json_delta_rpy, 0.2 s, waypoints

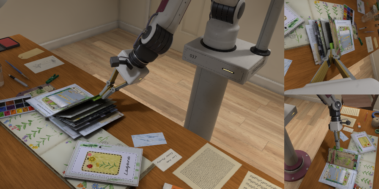R 646 -101 98, 27 -50 -82, -6 -86 50, 0. Camera 1195 472 650, -66 -50 -57, -64 76 8

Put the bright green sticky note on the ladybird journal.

{"arm": {"position": {"x": -0.5, "y": -11.1, "z": 3.2}, "rotation": {"roll": 7.9, "pitch": 0.1, "yaw": 1.0}}}
